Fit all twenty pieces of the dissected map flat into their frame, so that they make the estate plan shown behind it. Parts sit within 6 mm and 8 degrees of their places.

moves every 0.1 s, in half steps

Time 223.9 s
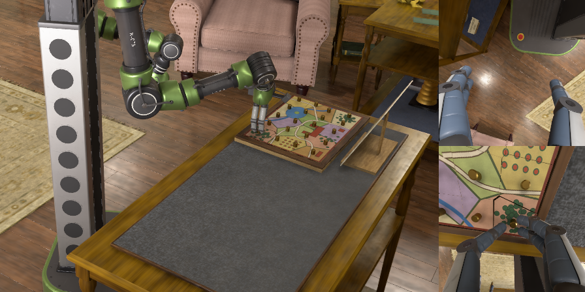C533 R546753680500600500472500404021t500480645i512518646m488518647e459715643 L465781750516599499401516503126t500575645i512426647m488426647e392694752

R476420490t500486500i500514500m500515500
R451406481i500511500m500511500
R427400471
R410400465499500501500
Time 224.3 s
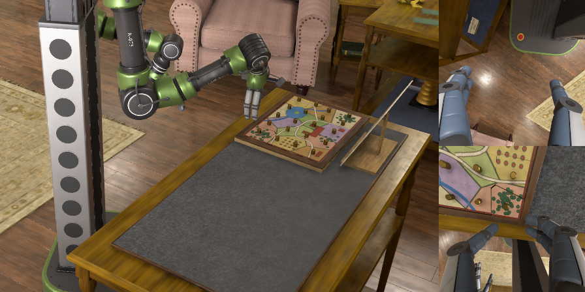C533 R539739677501600500472500404045t500468645i512531646m488531647e457716642 L465781750516599499401516503126t500575645i512426647m488426647e392694752

R407408462
R421426468
R442448475
R466470485
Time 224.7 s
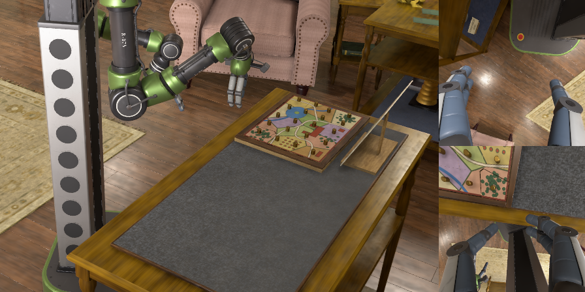C533 R527727672501600500472500404046t500468645i512531646m488531647e450716640 L464781750516599499401516503126t500575645i512426647m488426647e392694752

hold
hold
hold
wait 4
R500502500
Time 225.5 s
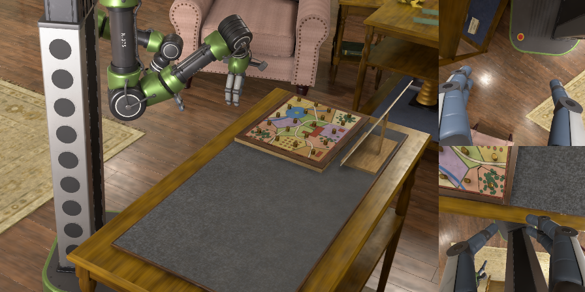C533 R526726671500600499472499404046t500468645i512531646m488531647e449716640 L464781750516599499401516503126t500575645i512426647m488426647e392694752

hold
hold
hold
hold
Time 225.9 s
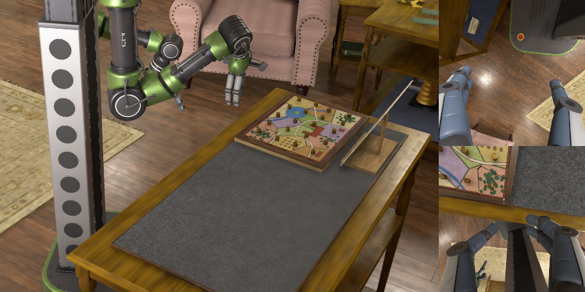C533 R526727671500600499472499404046t500468645i512531646m488531647e449716640 L464781750516599499401516503126t500575645i512426647m488426647e392694752

hold
hold
hold
hold
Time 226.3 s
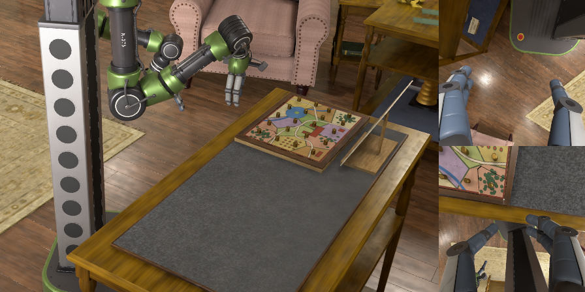C533 R526727671500600499472499404046t500468645i512531646m488531647e449716640 L464781750516599499401516503126t500575645i512426647m488426647e392694752

done
